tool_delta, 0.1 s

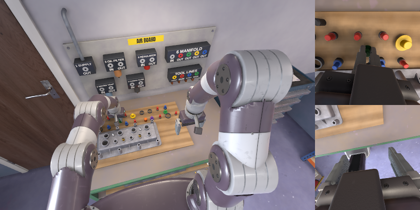R 142 598 361, 0 100 0, 97 0 23, 94. L -247 810 564, -1 98 20, 100 0 6, 12. Base. Camera 849, 0 76 65, 100 0 0

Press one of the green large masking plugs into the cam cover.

L500500499500500500488 B500500500
